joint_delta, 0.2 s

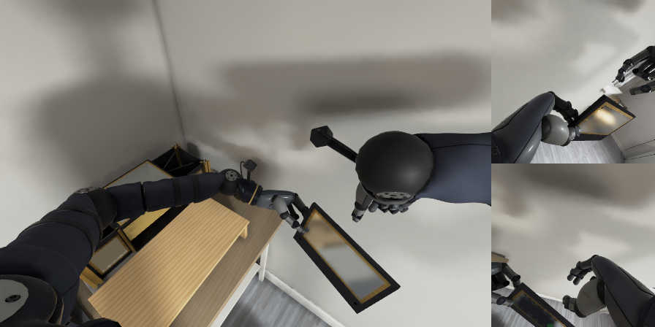R joints 112 29 -102 126 74 -99 124, 449 -101 397, 0 0 -100, 87 -50 0, 28, tips 15 25 124, 24 68 126, 6 68 125, -10 40 66, -21 40 60. L joints 49 40 -72 91 134 -41 3, 457 -5 268, -60 -76 -25, -80 59 14, 3, tips 15 -37 125, 24 -56 125, 6 -56 125, -10 -43 56, -22 -41 51. Torso joints 842. Base. Head 20 43. Camera 128 29 759, 69 25 -68, 34 -94 0

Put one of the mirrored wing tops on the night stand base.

R500500500500500500500501t500500500i500499500m500500500r500500500l499500499 L567488462454512307528497t500489497i499506498m500506497r500500500l501500500 B500500500
